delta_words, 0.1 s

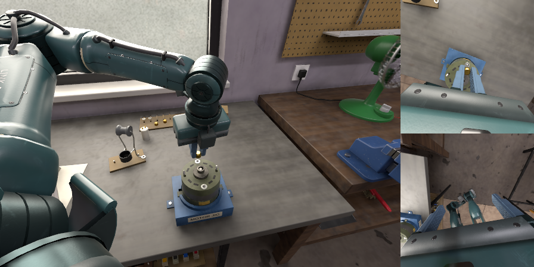R 395 239 37, 0 100 0, 57 0 -82, 110. L -6 311 329, -8 97 22, 94 0 33, 14. Base. Camera 473, 0 61 79, 100 0 0

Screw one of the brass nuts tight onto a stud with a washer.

R right 0 L left 1 down 8 away 5 close 14 B500500500
